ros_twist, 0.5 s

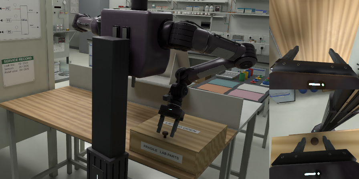R 108 -148 994, -49 -8 -87, -15 99 0, 60. L 313 322 1072, 0 0 -100, -100 1 0, 108. Base. Camera -883 -873 1544, 70 66 -28, 69 -72 4

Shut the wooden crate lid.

right_twist: {linear: {x: 0.011, y: 0.002, z: 0.021}, angular: {x: 0.00, y: 0.00, z: 0.00}}
right_gripper: {position: 0.069}
left_twist: {linear: {x: 0.000, y: 0.000, z: 0.000}, angular: {x: 0.00, y: 0.00, z: 0.00}}
left_gripper: {position: 0.108}
cmd_vel: {linear: {x: 0.000, y: 0.000}, angular: {z: 0.000}}
